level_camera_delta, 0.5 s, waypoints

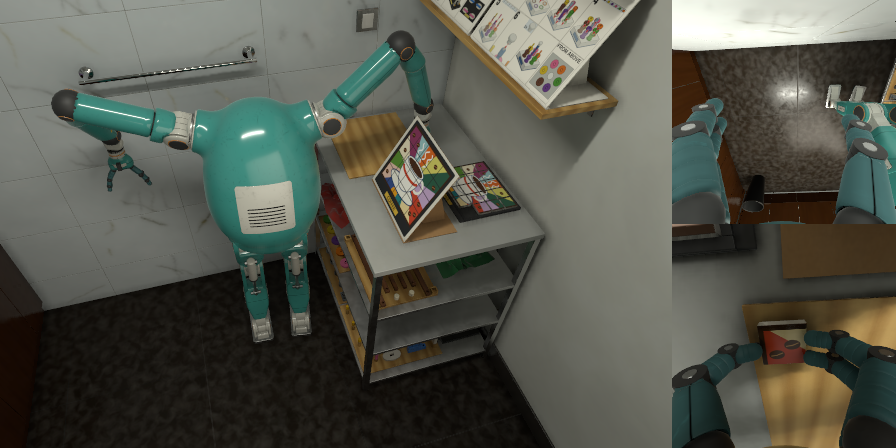R 327 1221 1552, 0 100 0, -96 0 -26, 41, tips 0 -31 130, 12 27 131, -12 27 131. L -803 1298 1456, 0 100 0, 98 0 18, 126, tips 0 75 145, 12 -74 147, -12 -74 147. Base. Camera 2109, 1 72 69, 100 -1 0

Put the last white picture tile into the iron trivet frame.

R579475468500553501485t500507497i500494498m500494498 L500500500
